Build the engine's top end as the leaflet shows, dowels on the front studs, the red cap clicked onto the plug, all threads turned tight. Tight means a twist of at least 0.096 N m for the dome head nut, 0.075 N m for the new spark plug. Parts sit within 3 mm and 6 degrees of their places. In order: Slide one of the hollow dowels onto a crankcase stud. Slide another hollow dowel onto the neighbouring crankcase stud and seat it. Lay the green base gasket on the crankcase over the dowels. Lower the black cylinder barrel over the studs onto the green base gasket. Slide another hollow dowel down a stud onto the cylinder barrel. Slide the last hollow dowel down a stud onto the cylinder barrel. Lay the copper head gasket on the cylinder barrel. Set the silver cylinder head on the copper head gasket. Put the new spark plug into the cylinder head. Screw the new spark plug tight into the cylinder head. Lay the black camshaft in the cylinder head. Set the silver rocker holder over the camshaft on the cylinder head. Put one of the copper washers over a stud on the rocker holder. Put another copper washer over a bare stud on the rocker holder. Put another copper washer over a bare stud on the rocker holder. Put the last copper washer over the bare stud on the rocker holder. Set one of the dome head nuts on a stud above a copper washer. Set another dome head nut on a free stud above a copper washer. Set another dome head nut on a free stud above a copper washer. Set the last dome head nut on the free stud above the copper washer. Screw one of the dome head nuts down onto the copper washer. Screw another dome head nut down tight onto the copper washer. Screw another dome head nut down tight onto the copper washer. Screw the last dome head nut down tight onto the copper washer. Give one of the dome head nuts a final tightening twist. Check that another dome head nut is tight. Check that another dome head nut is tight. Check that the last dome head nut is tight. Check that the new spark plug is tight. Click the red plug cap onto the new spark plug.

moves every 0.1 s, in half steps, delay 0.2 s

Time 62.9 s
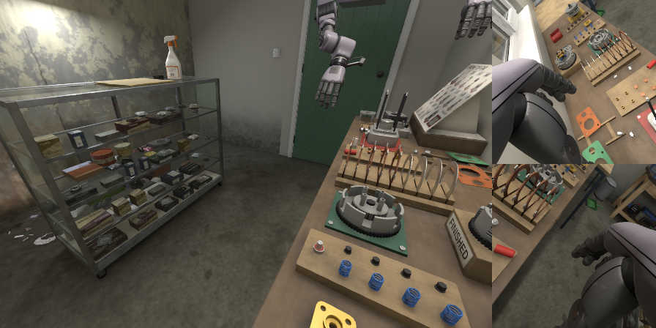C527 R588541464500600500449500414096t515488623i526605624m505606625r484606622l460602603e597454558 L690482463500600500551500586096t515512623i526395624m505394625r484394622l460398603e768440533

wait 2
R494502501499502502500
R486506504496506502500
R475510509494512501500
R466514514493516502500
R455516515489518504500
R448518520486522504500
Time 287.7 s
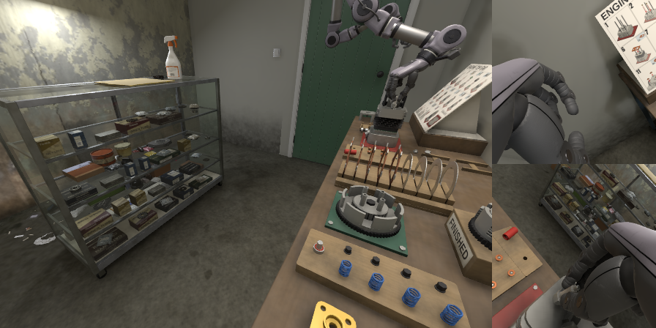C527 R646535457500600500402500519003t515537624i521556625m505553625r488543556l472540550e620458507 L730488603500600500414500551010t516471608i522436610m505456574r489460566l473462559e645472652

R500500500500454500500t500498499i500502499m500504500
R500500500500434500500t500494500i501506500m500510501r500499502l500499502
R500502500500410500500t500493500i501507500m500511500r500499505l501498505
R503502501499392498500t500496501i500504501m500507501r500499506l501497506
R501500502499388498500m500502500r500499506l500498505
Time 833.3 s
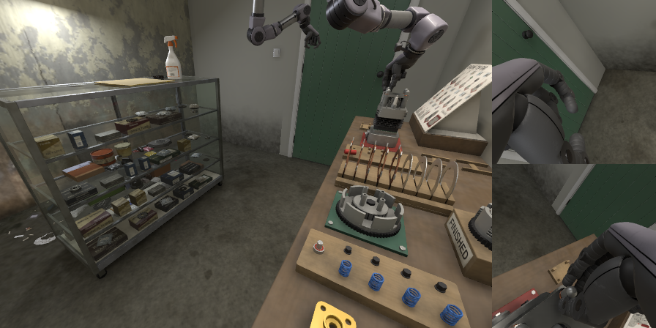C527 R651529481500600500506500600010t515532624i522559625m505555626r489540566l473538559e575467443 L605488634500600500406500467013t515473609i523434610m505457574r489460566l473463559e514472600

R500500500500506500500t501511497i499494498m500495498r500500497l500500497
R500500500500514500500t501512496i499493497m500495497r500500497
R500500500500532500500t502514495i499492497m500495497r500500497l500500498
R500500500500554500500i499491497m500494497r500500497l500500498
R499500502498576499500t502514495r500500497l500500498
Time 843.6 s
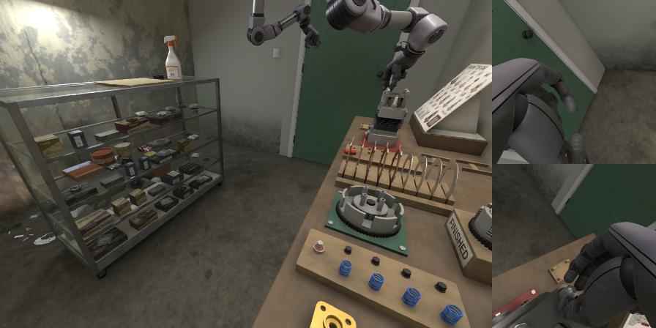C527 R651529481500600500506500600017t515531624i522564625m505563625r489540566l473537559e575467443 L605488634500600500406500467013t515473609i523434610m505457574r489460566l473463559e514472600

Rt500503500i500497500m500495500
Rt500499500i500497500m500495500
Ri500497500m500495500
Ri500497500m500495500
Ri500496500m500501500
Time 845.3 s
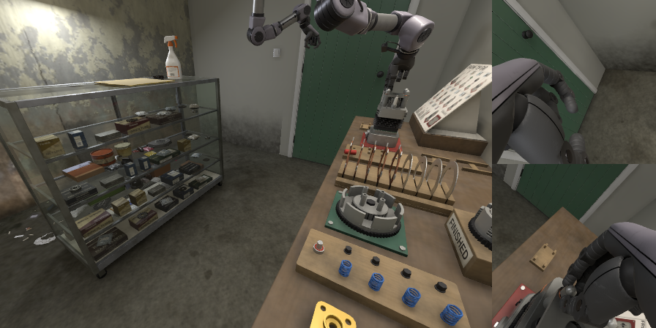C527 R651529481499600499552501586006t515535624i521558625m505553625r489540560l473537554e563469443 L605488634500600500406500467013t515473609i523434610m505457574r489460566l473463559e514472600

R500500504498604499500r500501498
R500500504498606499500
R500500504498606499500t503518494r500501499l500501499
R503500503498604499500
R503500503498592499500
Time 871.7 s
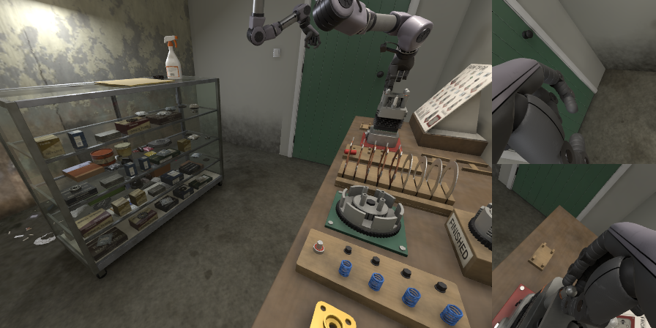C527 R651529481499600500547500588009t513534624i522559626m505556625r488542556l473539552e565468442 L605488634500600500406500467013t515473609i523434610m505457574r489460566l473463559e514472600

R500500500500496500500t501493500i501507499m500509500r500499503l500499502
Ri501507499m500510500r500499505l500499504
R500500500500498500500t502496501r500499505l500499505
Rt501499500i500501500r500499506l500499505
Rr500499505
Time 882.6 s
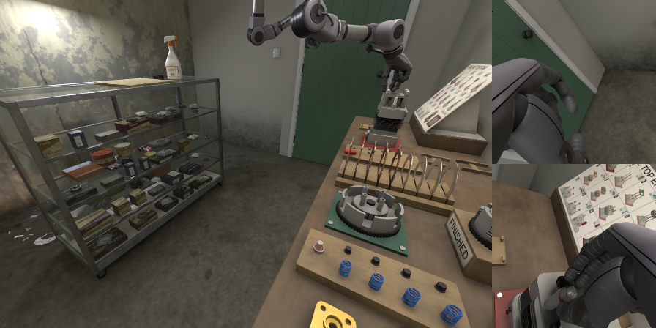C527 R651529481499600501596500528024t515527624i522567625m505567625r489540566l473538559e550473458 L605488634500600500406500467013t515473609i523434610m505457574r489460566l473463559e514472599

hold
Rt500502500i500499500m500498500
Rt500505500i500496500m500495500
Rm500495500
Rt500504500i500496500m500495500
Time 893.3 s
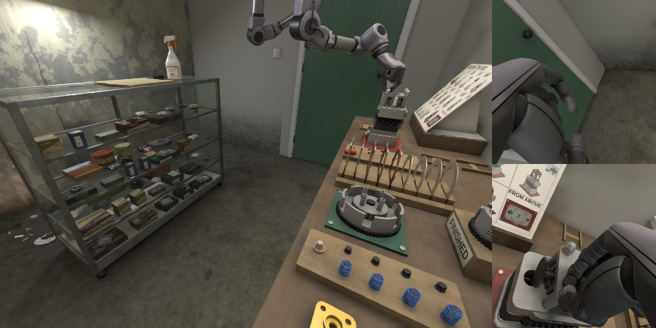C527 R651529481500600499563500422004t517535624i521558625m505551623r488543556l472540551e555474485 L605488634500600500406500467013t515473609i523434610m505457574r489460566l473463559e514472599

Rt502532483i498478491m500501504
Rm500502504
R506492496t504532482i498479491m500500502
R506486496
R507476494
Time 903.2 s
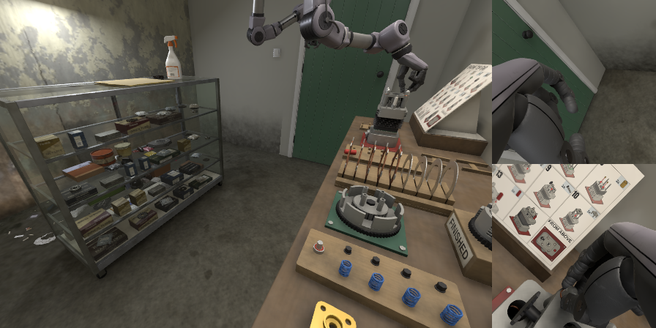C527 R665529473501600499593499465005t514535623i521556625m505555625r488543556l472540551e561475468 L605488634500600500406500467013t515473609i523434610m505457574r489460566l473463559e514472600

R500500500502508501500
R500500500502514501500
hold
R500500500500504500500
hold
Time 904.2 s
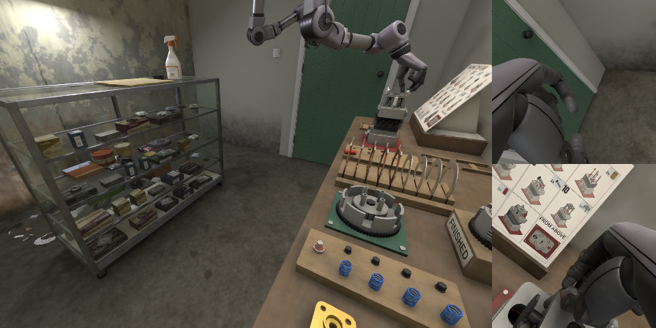C527 R665529473501600500588499453005t514535623i521556625m505555625r488543556l472540551e562475470 L605488634500600500406500467013t515473609i523434610m505457574r489460566l473463559e514472600

hold
R500500500502508501500
R500500500502514501500
R500500500500510500500
hold
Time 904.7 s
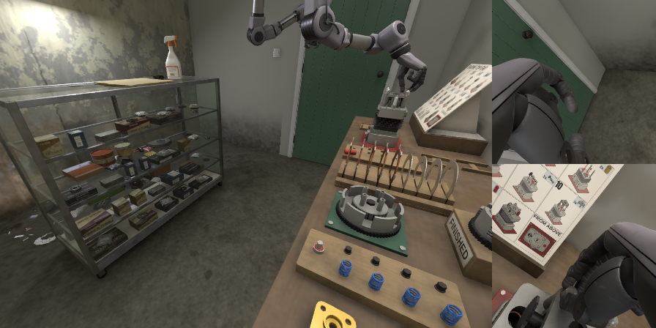C527 R665529473500600500586499448005t515535623i521556625m505555625r488543556l472540551e563475471 L605488634500600500406500467013t515473609i523434610m505457574r489460566l473463559e514472600

hold
R500500500502508501500
R500500500502516501500
hold
R500500500500504500500
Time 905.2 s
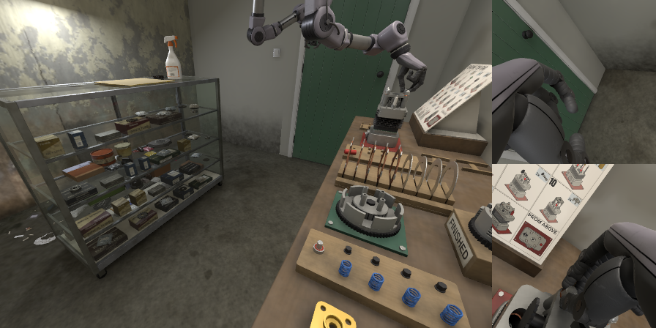C527 R665529473500600500581499441005t515535623i521556625m505555625r488543556l472540551e564475473 L605488634500600500406500467013t515473609i523434610m505457574r489460566l473463559e514472600

hold
hold
R500500500502508501500
R500500500502514501500
R500500500500512500500
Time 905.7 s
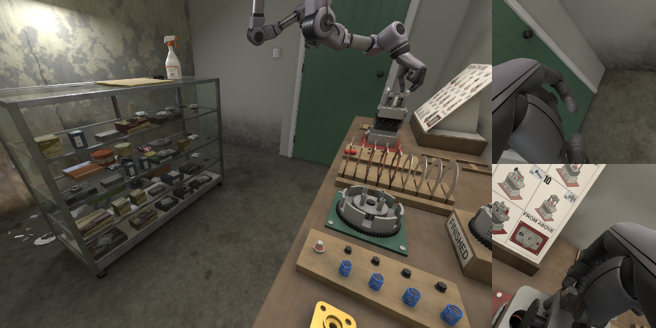C527 R665529473501600500579499438005t515535623i521556625m505555625r488543556l472540551e565475474 L605488634500600500406500467013t515473609i523434610m505457574r489460566l473463559e514472600

hold
hold
R500500500502508501500
R500500500502514501500
R500500500500512500500
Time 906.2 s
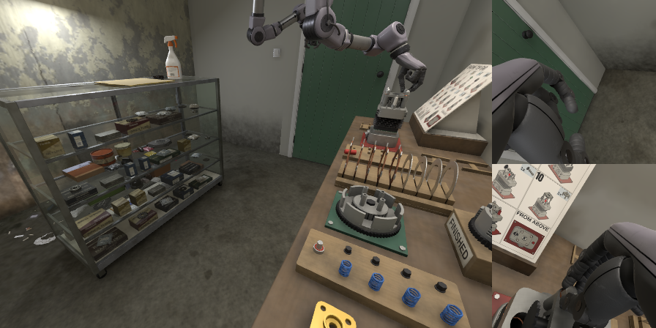C527 R665529473501600499575499434005t515535623i521556625m505555625r488543556l472540551e566475475 L605488634500600500406500467013t515473609i523434610m505457574r489460566l473463559e514472600

hold
hold
R500500500502508501500
R500500500502514501500
R500500500500510500500
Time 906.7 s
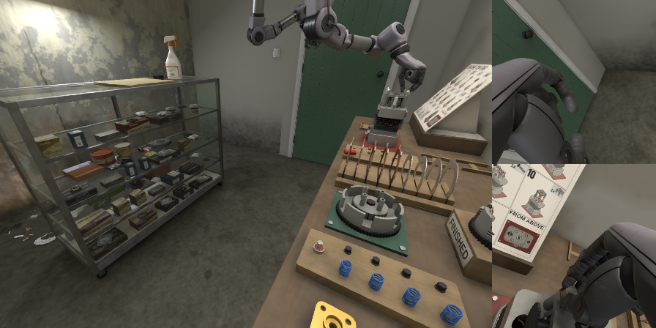C527 R665529473501600499570499429005t515535623i521556625m505555625r488543556l472540551e567474476 L605488634500600500406500467013t515473609i523434610m505457574r489460566l473463559e514472600

R500500500500504500500
hold
hold
R500500500502508501500
R500500500502514501500
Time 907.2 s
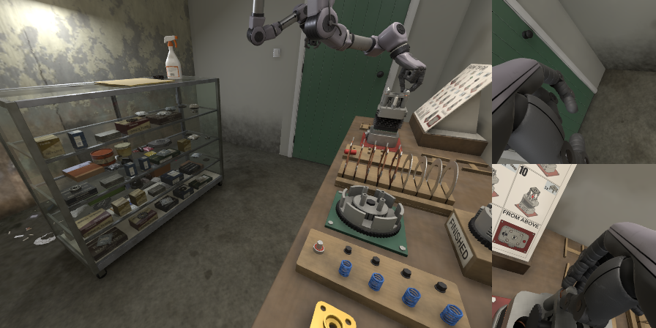C527 R665529473501600499566499425005t515535623i521556625m505555625r488543556l472540551e568474477 L605488634500600500406500467013t515473609i523434610m505457574r489460566l473463559e514472600

R500500500500512500500
Rt508536481
hold
hold
R500500500502508501500
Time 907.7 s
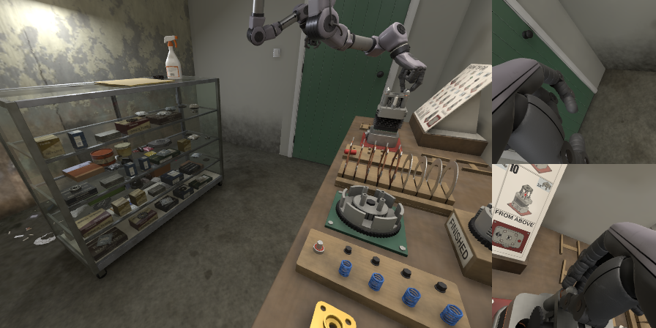C527 R665529473500600499560499420005t515535623i521556625m505555625r488543556l472540551e569474479 L605488634500600500406500467013t515473609i523434610m505457574r489460566l473463559e514472600

R500500500502514501500
R500500500500512500500
hold
hold
R500500500503506499500
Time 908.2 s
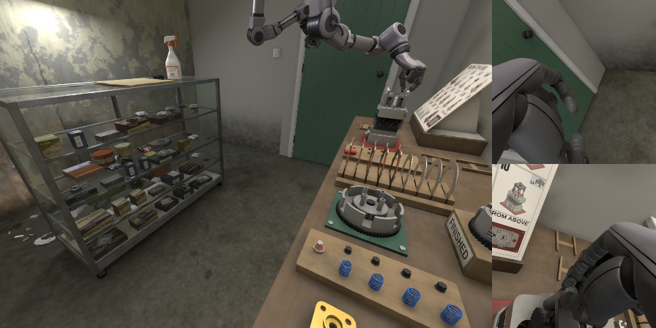C527 R665529473500600499555499416003t516536623i521554625m505554625r488543556l472540551e571474480 L605488634500600500406500467013t515473609i523434610m505457574r489460566l473463559e514472600

R500500500503512499500
R501500498502514501500
R501500498500514500500
R501500498501510498500
hold
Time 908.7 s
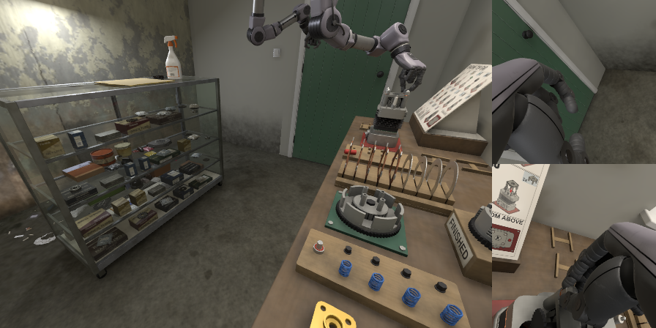C527 R665529473499600499548500412004t516536623i521555625m505554625r488543556l472540551e573473481 L605488634500600500406500467013t515473609i523434610m505457574r489460566l473463559e514472600

hold
R501502498501506498500
R501500498501512498500t506534482m500483489
R501500498502514501500
R501500498502514501500
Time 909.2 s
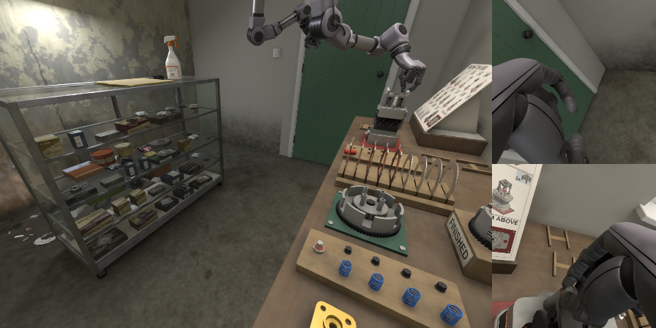C527 R665529473500600499542499409004t516536623i521556625m505554625r488543556l472540551e574473482 L605488634500600500406500467013t515473609i523434610m505457574r489460566l473463559e514472600

R501500498501510498500
hold
hold
R500500500500508500500
R501500498500514500500
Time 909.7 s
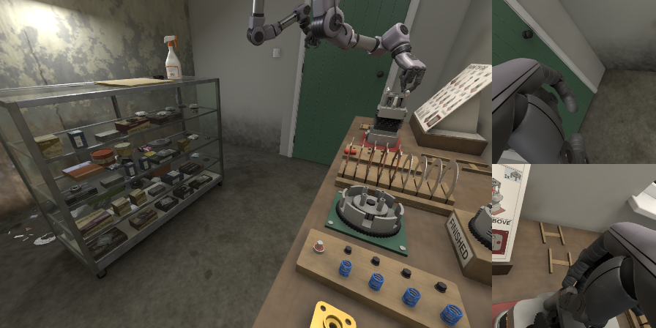C527 R665529473500600499536499407005t516535623i521556625m505554625r488543556l472540551e576473482 L605488634500600500406500467013t515473609i523434610m505457574r489460566l473463559e514472600

R501500498502516501500
R501500498503516499500
R501500498501516498500
R500500500500514500500
R500500500500510500500
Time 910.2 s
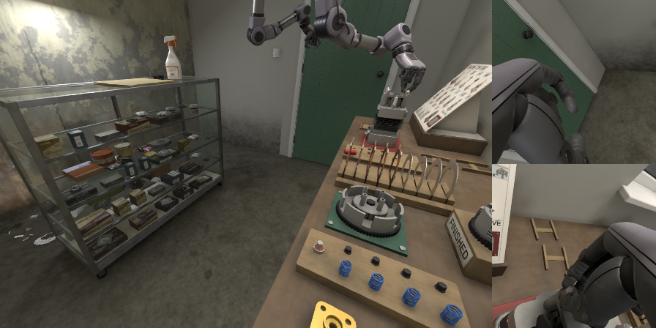C527 R665529473500600500525500403005t515535623i521556625m505555625r488543556l472540551e578472483 L605488634500600500406500467013t515473609i523434610m505457574r489460566l473463559e514472600

hold
hold
R501500498502508501500
R501500498503514499500
R500500500501510498500
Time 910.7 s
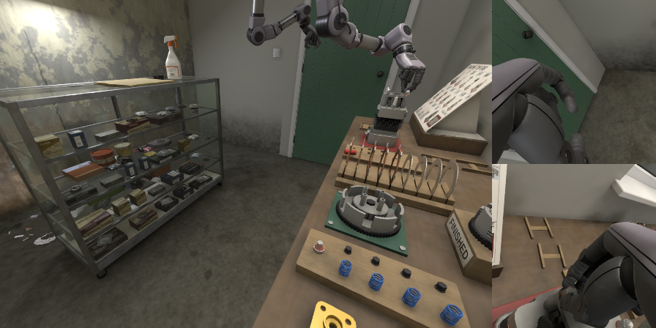C527 R665529473500600499519499402005t515535623i521556625m505555625r488543556l472540551e580471484 L605488634500600500406500467013t515473609i523434610m505457574r489460566l473463559e514472600

hold
hold
R501500498500508500500
R501500498500514500500
hold
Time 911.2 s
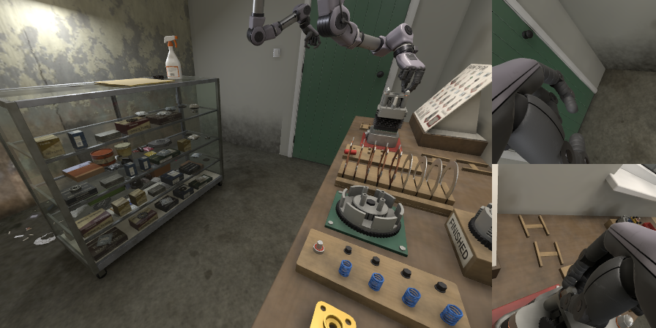C527 R665529473500600499513499401005t515535623i521556625m505555625r488543556l472540551e581471485 L605488634500600500406500467013t515473609i523434610m505457574r489460566l473463559e514472600

hold
R500500500503508499500
R501500498503514499500
R501500498500510500500
hold
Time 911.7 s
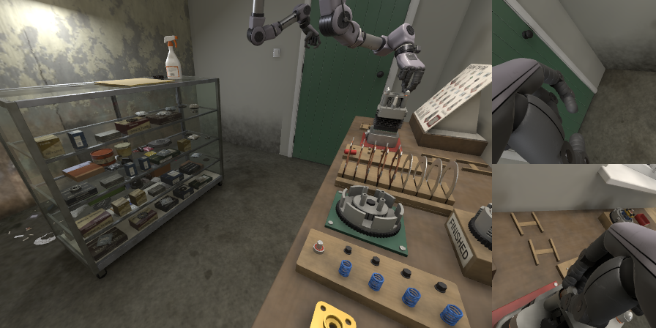C527 R665529473500600500504500400005t514535623i521556625m505555625r488543556l472540551e584470485 L605488634500600500406500467013t515473609i523434610m505457574r489460566l473463559e514472600

hold
R500500500500508500500
R500500500500514500500
hold
R499500497503504499500
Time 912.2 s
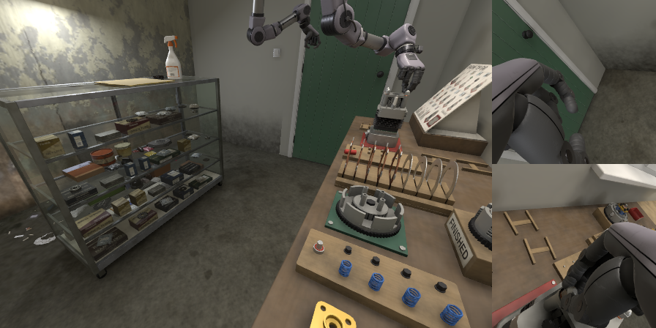C527 R665529473500600499497499400005t514535623i521556625m505555625r488543556l472540551e586469486 L605488634500600500406500467013t515473609i523434610m505457574r489460566l473463559e514472600

hold
Rt510535481m500481488
Rt508528488i499485494m500486492
R500500500t503510497i500495498m500495498
R500500500500500500500t499500500i500501500m500501500
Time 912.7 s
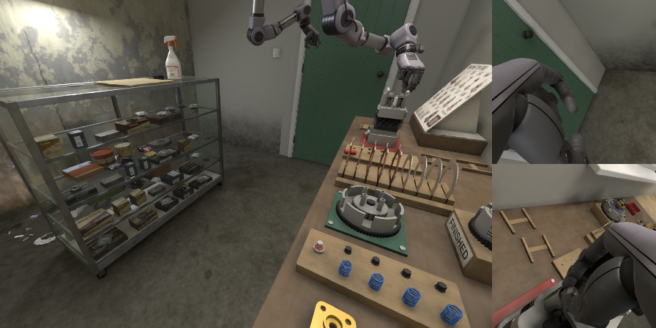C527 R665529473500600500495500400005t514535623i521556625m505555625r488543556l472540551e586469486 L605488634500600500406500467013t515473609i523434610m505457574r489460566l473463559e514472600

R500500500500498500500t499500500
R500500500500496500500t500500499m500502500
R500500500500494500500t500500499i500500499
R500500500500482500500t500498500i500502500m500503500
R500500500500446500500t501494500i501507500m500509500r500499503l500499502
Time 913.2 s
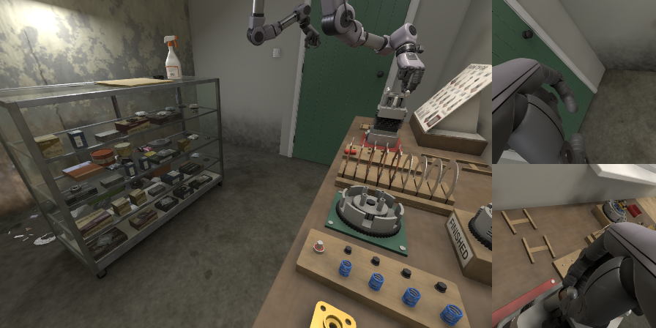C527 R665529473500600500498500400010t513532623i521558625m505557625r488543556l472540551e586469486 L605488634500600500406500467013t515473609i523434610m505457574r489460566l473463559e514472600

R499502502500412500500t502492500i501509500m500512499r500499505l501498505
R497502501500396500500t501496501i501506500m500508500r500499505l501498506
R498500499501392498500t501500501m500502500r500499506l500499505
R498498499501392498500r500499505l500500503
R498498499501400498500r500499504l500500502
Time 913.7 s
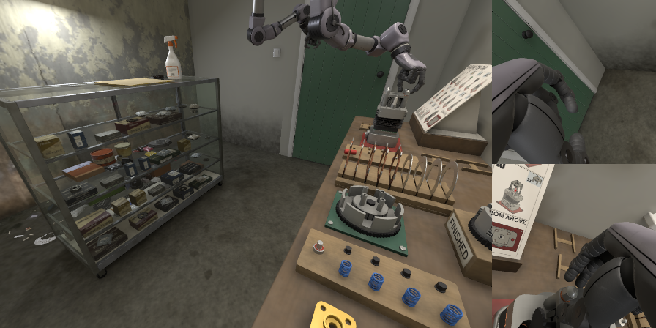C527 R665529473499600500561500420027t515526624i522566625m505568625r488541561l473538556e572474480 L605488634500600500406500467013t515473609i523434610m505457574r489460566l473463559e514472600

R500498500501436498500m500499500
R502498501501476498500
Rr500500501
R500500500
hold
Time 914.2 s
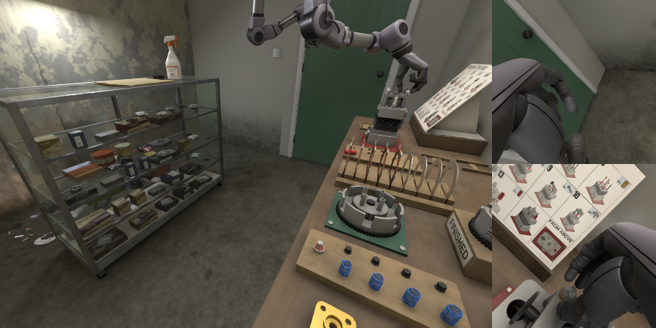C527 R665529473500600500595500468024t515527624i522566625m505566625r489540565l473538559e561474467 L605488634500600500406500467013t515473609i523434610m505457574r489460566l473463559e514472600

hold
Rt500504500i500497500m500497500
Rt500505500i500496500m500496500
Rt500505500i500496500m500496500
Rt500505500i500496500m500495500
Rt500504500i500496500m500496500
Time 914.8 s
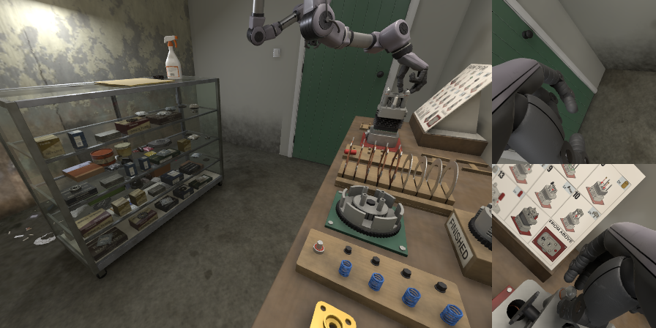C527 R665529473500600500595500468017t515531624i522564625m505563625r489540566l473538559e561474467 L605488634500600500406500467013t515473609i523434610m505457574r489460566l473463559e514472600

Rt500500499i500496500m500495500
Rt500499500i500495500m500495500
Ri500497500m500495500
Ri500501500m500498500
Rt501515495i499493497m500494497r500500499l500500499
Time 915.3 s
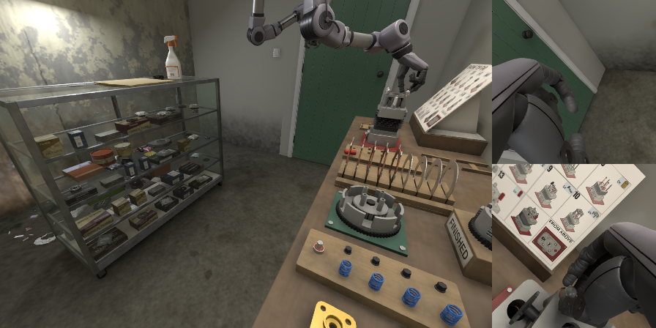C527 R665529473500600500595500467011t515532624i521559626m505557625r489540566l473538559e561474467 L605488634500600500406500467013t515473609i523434610m505457574r489460566l473463559e514472600

Rt503528488i499486494m500488493r500500497l500500497
Rt503528488i499485494m500488493
Ri499484494r500500497
Rm500488494r500500497l500500498
Rt504527488m500488493l500500498
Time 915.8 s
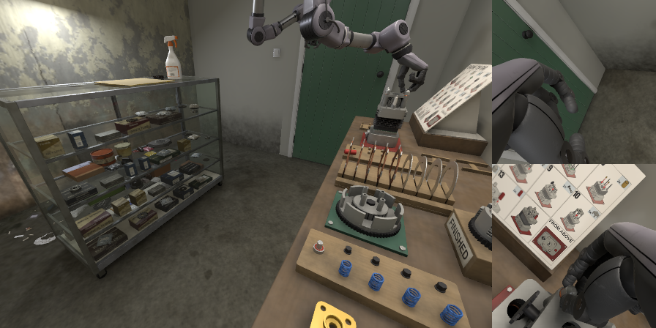C527 R665529473500600500595500467005t515536624i521558625m505554624r489540563l473538556e561474467 L605488634500600500406500467013t515473609i523434610m505457574r489460566l473463559e514472600

Rt504528488i499483493r500500497l500500498
Rt504529487m500487493l500501498
R502500501500504500500r500501497l500501498
R502500501500510500500t504530485i499482492m500487492r500501497l500501498
R500500500500514500500t504531485l500501498
R500500500500516500500t505534482i498480491m500485491r500501498
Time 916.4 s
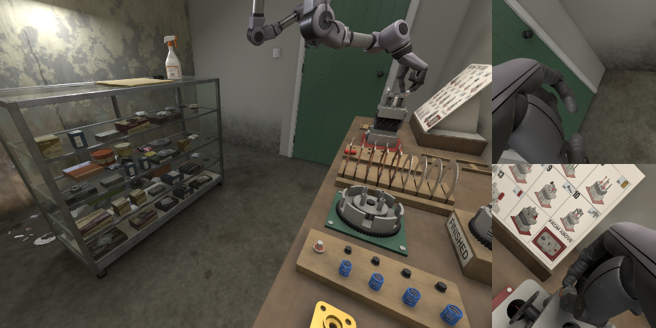C527 R665529473501600500594499465005t515535624i521557625m505554624r488541558l473539553e562475468 L605488634500600500406500467013t515473609i523434610m505457574r489460566l473463559e514472600

R500500500500516500500t506536481i498479490m500483490l500501499
R500500500502516501500r500501499
R500500500502512501500r500501500
Rt507533484i498481492m500485491r500501500
Rt506526489i499485494m500488494
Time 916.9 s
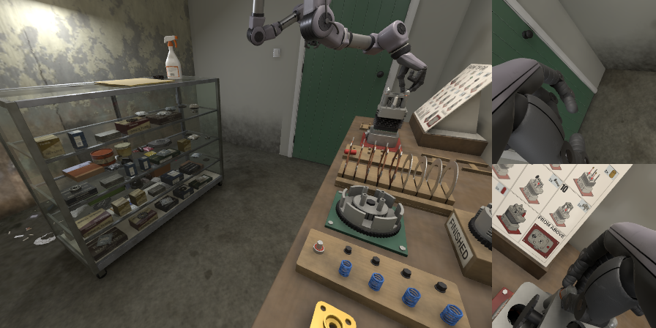C527 R665529473501600500588499453005t513536623i521557625m505554625r488542556l472540551e562475470 L605488634500600500406500467013t515473609i523434610m505457574r489460566l473463559e514472600

Rt507525489m500489494
hold
R502502501499504502500
R502500501500512500500t506529487i499482493m500487493
R502500501500514500500t507533484i498481491m500486492
Rt508536481i498479490m500484491
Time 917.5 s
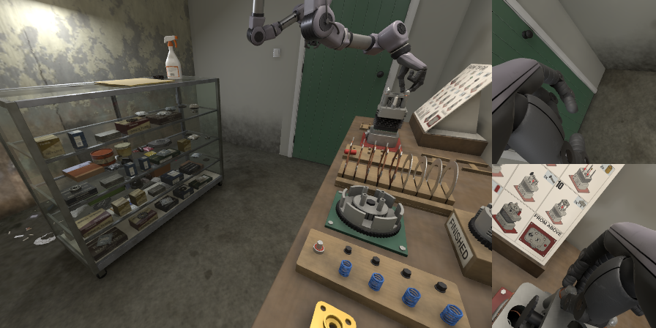C527 R665529473500600500585500448005t514535624i521557625m505554624r488543556l472540551e563475471 L605488634500600500406500467013t515473609i523434610m505457574r489460566l473463559e514472600

Rm500485491
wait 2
Rt504520493i499489496m500492496
R501500503500498500500t500501500i500499500m500499500
Rt500499500i500501500m500501500
R501500503502496501500
R501500503502492501500t501500499i500501499m500501499
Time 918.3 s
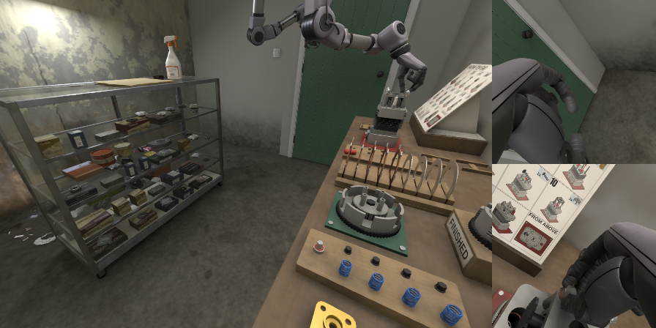C527 R665529473500600499584499446007t513534624i521558626m505554625r488543556l472540551e564475472 L605488634500600500406500467013t515473609i523434610m505457574r489460566l473463559e514472600

R502500501500484500500t501500500m500501500
R499500502500466500500t501496500i500505500m500505500
R499500502500452500500t501492500i501508500m500512500r500498504l500499504
R500500500501464498500t501494500i501506500m500513500r500499505
Rt501498500i500503500m500508500r500499505l500499504
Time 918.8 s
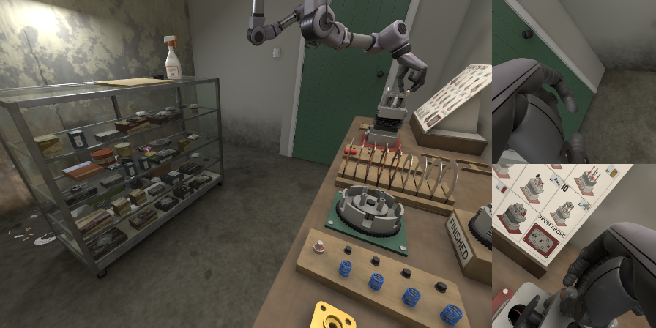C527 R665529473500600500593500463014t514531624i522561625m505559625r488543556l472540551e562474467 L605488634500600500406500467013t515473609i523434610m505457574r489460566l473463559e514472600

R500500500500498500500m500501501r500499506l500499504
Rl500499504
Rt501501500m500500501r500499504l500499504
Rt500504500i500496500m500497500
Rt500503501m500494500
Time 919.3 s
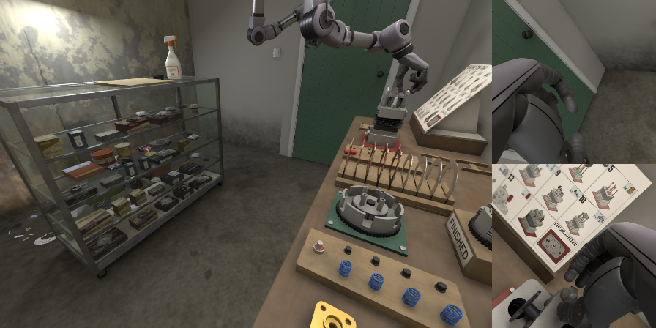C527 R665529473500600500597500474025t515527624i522566625m505568625r489541564l473538558e561474466 L605488634500600500406500467013t515473609i523434610m505457574r489460566l473463559e514472600

Rt500503500i500496500
Rt500503500i500496500m500494499
Rt500504500i500496500m500494500
Ri500496500m500495500
Rt500504500i500496500m500495500
